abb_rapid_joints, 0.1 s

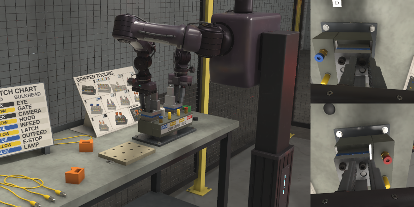R joints 99 39 -112 111 -68 2 71, 431 -124 140, 0 9 -100, -100 0 0, 20. L joints 99 29 -113 101 -66 6 67, 467 90 140, 0 -9 -100, 100 -7 1, 20. Torso joints 843. Base. Camera -726 1569 657, 59 -77 -25, -79 -61 1
T_ROB_R: MoveAbsJ [98.5,38.5,-111.7,110.7,-67.6,1.9,71.3], vmax, fine, tool0;
T_ROB_R: g_MoveTo 20.1;
T_ROB_L: MoveAbsJ [99.0,29.3,-112.6,100.5,-66.0,5.9,66.5], vmax, fine, tool0;
T_ROB_L: g_MoveTo 19.6;
Set_torso [843.5];
Set_base [0.0,0.0,0.0];

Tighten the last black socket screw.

T_ROB_R: MoveAbsJ [101.3,36.1,-115.2,108.8,-66.2,6.3,43.9], vmax, fine, tool0;
T_ROB_L: MoveAbsJ [96.1,30.7,-108.9,101.7,-68.6,1.4,94.1], vmax, fine, tool0;
Set_base [0.0,0.1,0.0];
